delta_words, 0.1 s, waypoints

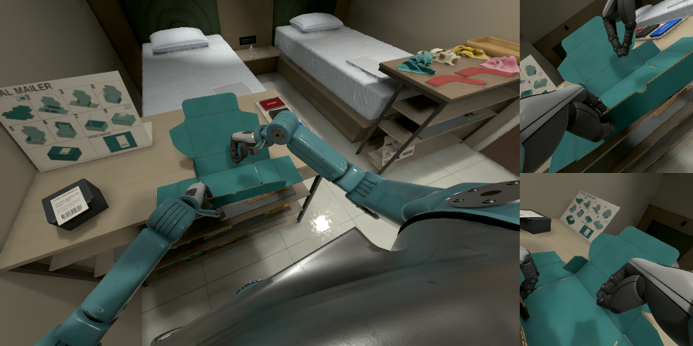R -82 454 398, -32 93 -16, -67 -10 74, 0, tips 15 41 124, 21 51 125, 4 49 125. L -164 517 261, 15 98 12, 30 7 -95, 2, tips 14 -41 123, 21 -59 123, 3 -56 124. Base. Head -27 53. Camera 562, 0 80 60, 100 0 0

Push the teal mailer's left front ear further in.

R left 4 down 12 tipaway 0 open 1t501503499i499497499m500500500 L right 1 near 2 ccw 2 close 2t503480491i501505498m502512494 B500500500
